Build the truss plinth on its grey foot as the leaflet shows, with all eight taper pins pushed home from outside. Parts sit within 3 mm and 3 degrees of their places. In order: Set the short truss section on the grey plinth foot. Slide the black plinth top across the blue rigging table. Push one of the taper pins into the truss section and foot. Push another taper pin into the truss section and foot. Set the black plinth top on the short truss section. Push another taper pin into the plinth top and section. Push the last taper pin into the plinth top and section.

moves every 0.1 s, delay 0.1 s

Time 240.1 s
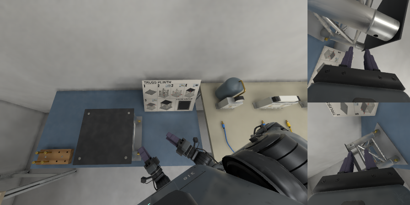C569 R519674260423527559506594466034e629626256 L480676243440503580485402492034e486637130

R500508500e502512501 L500508500e498513498
hold
hold
L500501500
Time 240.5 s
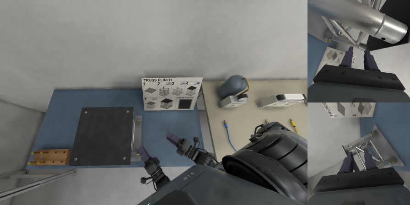C569 R519672261424527559507594466034e630626257 L480674243440503580485402492034e486637130

hold
hold
L500497498501498499500
L499492494502496498500
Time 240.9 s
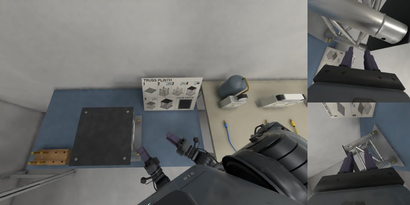C569 R519672260424527559506594466034e630626256 L480674243440503580484402492034e486637130

L498491486504493496500
L496492476505490494500
L489495467506488492500
L480498459507488490500
